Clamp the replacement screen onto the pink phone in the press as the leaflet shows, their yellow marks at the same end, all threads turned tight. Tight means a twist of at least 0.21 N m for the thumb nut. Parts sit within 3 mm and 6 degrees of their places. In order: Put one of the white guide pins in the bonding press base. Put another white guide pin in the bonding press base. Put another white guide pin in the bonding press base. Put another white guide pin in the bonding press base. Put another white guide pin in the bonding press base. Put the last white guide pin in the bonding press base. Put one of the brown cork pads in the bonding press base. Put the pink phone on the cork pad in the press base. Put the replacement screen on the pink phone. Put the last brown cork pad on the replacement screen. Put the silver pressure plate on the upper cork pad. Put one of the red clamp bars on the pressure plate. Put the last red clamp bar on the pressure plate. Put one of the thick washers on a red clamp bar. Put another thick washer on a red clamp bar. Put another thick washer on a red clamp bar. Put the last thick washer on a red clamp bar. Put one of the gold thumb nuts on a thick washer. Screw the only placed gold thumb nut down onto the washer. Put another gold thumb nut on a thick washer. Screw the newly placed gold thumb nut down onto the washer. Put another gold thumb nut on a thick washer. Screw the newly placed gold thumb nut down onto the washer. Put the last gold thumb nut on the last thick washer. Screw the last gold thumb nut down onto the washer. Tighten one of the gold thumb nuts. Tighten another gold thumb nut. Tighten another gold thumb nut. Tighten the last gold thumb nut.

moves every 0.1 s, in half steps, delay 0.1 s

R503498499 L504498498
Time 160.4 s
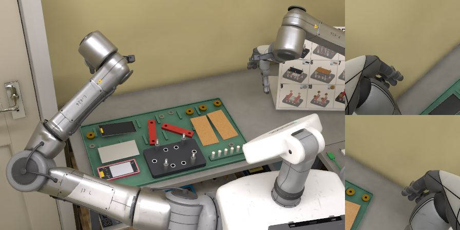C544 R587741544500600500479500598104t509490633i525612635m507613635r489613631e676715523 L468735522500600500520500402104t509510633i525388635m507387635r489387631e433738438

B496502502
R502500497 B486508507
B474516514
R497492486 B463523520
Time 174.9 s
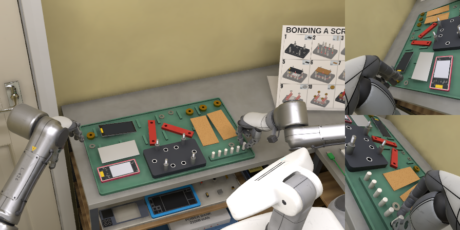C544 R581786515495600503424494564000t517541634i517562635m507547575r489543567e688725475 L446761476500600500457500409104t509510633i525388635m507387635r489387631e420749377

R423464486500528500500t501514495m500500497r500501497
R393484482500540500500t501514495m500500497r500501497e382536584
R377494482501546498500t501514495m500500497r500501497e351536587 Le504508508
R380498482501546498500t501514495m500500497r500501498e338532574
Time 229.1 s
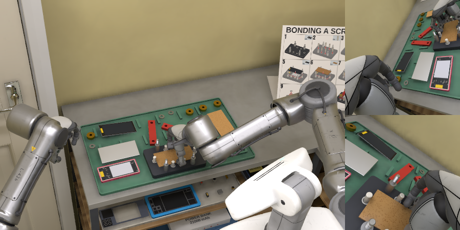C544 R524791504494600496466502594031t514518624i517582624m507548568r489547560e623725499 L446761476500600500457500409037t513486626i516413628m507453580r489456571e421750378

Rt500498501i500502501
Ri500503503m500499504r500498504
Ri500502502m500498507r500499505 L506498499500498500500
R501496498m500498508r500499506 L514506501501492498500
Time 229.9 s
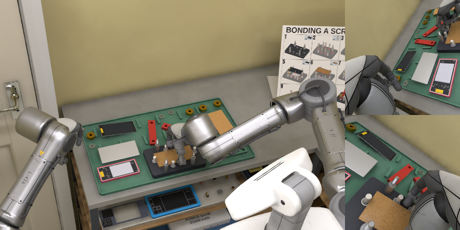C544 R524789504496600495466503594034t514516626i516586627m507547578r489544568e622723499 L451764478502600500469501405037t513486627i516413628m507453580r489456571e421753379

R528430507502492501500r500500502 L581552528501448493500
R562442522501482498500 L585556529501446493500
R594456533501472498500e613468482 L587552527499446494500
R614468541503468500500m500500501e633472470 L576546524501452496500
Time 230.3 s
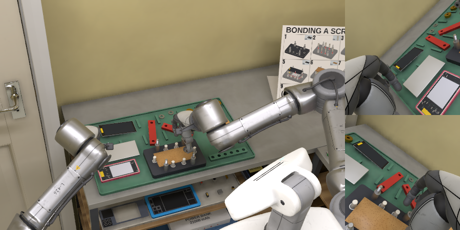C544 R533776507497600496457502590035t514516625i517586627m507547579r489544571e639712497 L469777485507600501510501401037t513486627i516413628m507453580r489456571e429767392

R619472544503466500500 L562540519501462496500
R619474541501466498500 L540536512500474497500
R618474542501466498500 L523528506500486500500
R618474542501466498500 L510516500
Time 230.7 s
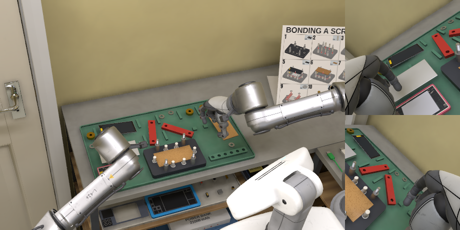C544 R558770517498600497436501576035t514516625i517586627m507547580r489544571e668708486 L481786489510599504535500406037t513486627i516413628m507453580r489456571e437775399

R618474542501466498500e587468435
R615476543503466500500e572470437
R609476540504468498500
R594478533503472497500
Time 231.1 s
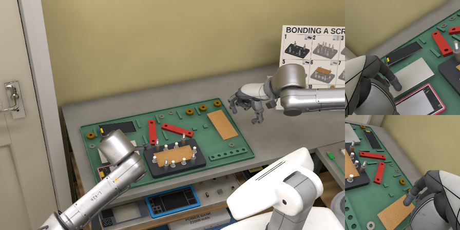C544 R584765527498600499418499558035t514516625i517586627m507547580r489544571e686702472 L482787489509599504536500407037t513486627i516413628m507453580r489456571e437776399

R578482528501476498500
R559486520501482498500
R540490512500488497500
R520494504500494497500
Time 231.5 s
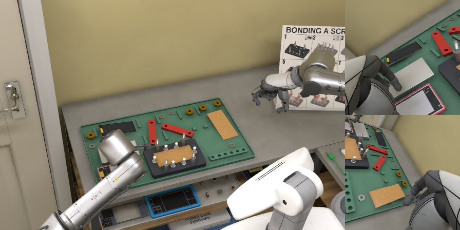C544 R599762533499600500410499544035t514516625i517586627m507547580r489544571e691701467 L482787489509600504536500407037t513486627i516413628m507453580r489456571e437776399

hold
hold
hold
hold
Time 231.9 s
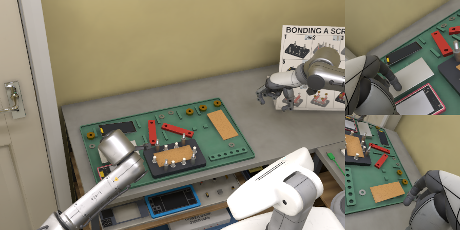C544 R601761533500600500410500543035t514516625i517586627m507547580r489544571e691701467 L482787489509600504536500407037t513486627i516413628m507453580r489456571e437776399

hold
R497498497
L498500499
hold
hold
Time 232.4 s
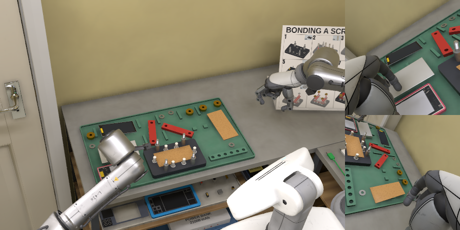C544 R601762533500600500410500543035t514516625i517586627m507547580r489544571e691701467 L482787489509600504536500407037t513486627i516413628m507453580r489456571e437776399

hold
L501508493497500510500
L499520489493498518500
L499522492494498513500
L499518494
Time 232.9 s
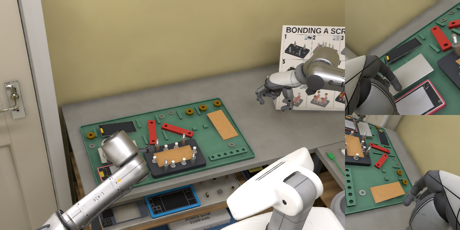C544 R601762533500600500410500543035t514516625i517586627m507547580r489544571e691701467 L481790488501600501536500407037t513486627i516413628m507453580r489456571e438776401

L500512497
L500510497
L500506497
hold
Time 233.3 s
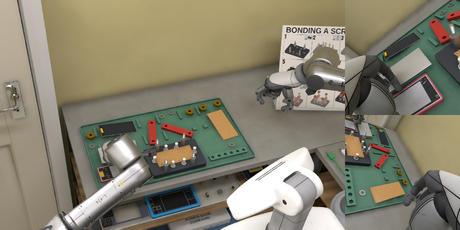C544 R601762533500600500410500543035t514516625i517586627m507547580r489544571e691701467 L481793488500600500537500407037t513486627i516413628m507453580r489456571e438777400

L502500491
L504500485
L505500481
L505498481
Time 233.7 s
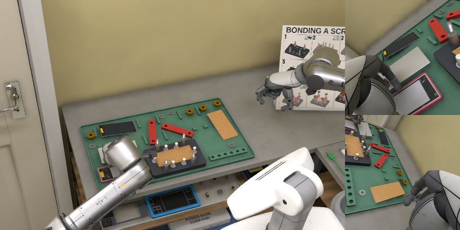C544 R601762533500600500410500543035t514516625i517586627m507547580r489544571e691701467 L482793486500600501537500407037t513486627i516411628m507453580r489456571e438777399

L502492488
L500484497i500502500
L499478504502500494500
L499478507505500488500
